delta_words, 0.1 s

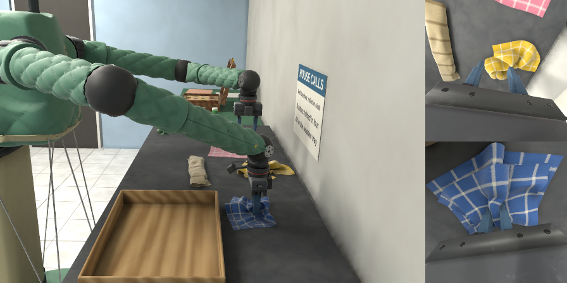R 151 567 1115, 0 100 0, 0 0 100, 15. L 149 417 1513, 0 100 0, 100 0 0, 51. Base. Camera 1431, 1 29 96, 100 -2 0

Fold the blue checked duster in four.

R left 3 down 3 tipaway 0 close 8 L right 0 tipaway 0 B500500500
